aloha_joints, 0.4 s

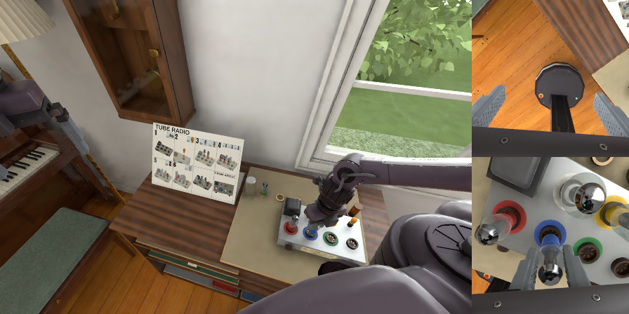R joints 78 98 -116 116 -55 -14 118, 266 -436 134, 0 0 -100, -26 -97 0, 30. L joints 149 18 -132 90 -75 55 148, 492 137 550, 0 0 -100, 0 -100 0, 110. Torso joints 865. Base. Head -29 46. Camera 125 -41 798, 61 -33 -72, -48 -88 0
[2.607, 0.306, -2.308, 1.571, -1.303, 0.961, 2.587, 1.00, 1.364, 1.705, -2.021, 2.020, -0.956, -0.241, 2.064, 0.28, 0.865, 0.000, 0.000, 0.000, -0.500, 0.799]

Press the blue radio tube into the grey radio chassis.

[2.607, 0.307, -2.308, 1.571, -1.303, 0.961, 2.587, 1.00, 1.339, 1.671, -2.045, 1.991, -0.905, -0.245, 2.062, 0.15, 0.865, 0.000, 0.000, 0.000, -0.499, 0.799]
